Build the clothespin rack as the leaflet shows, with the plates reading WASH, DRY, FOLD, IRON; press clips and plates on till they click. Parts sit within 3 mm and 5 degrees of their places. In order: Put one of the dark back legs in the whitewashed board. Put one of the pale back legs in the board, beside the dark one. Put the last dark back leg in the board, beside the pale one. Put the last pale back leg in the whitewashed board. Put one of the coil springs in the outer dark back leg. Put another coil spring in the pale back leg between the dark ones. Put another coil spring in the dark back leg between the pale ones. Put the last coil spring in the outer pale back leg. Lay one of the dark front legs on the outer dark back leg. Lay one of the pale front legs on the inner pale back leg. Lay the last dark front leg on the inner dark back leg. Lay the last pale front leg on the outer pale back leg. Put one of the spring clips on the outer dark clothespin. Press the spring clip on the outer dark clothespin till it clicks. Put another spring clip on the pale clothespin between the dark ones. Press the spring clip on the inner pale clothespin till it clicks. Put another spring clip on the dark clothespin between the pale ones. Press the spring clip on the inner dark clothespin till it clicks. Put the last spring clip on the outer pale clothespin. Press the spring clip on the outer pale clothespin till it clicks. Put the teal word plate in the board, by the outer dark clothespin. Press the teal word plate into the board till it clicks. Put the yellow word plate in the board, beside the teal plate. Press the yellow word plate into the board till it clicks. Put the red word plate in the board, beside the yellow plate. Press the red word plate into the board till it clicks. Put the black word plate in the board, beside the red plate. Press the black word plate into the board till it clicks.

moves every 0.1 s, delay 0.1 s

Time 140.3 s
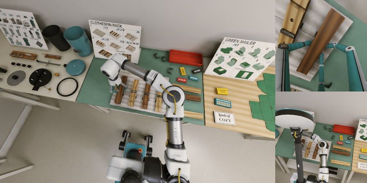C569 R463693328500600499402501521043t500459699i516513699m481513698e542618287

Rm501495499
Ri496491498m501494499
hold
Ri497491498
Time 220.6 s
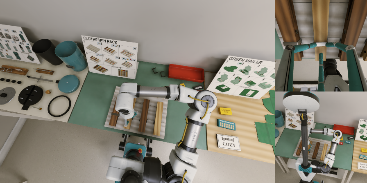C569 R483687271498599489575494434034t500476700i520512700m480512699e573617281

R499511499500500499500
R499512499
R500514499
R500513500
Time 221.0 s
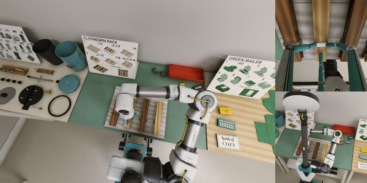C569 R483688272498600491575495434034t500478699i520513699m480512699e573617282

hold
Rt500500501m502499500
Rt500506499i492494499m510495497
Rt500511497i485490496m517490494
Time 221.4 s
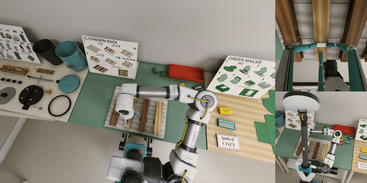C569 R483688272498600491575496434033t500478699i520513698m481511699e573617282

Rt500514496i482488494m517490493
Rt500510498i485489496m508495497
Rt500503501i499498501m497502502
R503501496t500485505i517510505m480513506
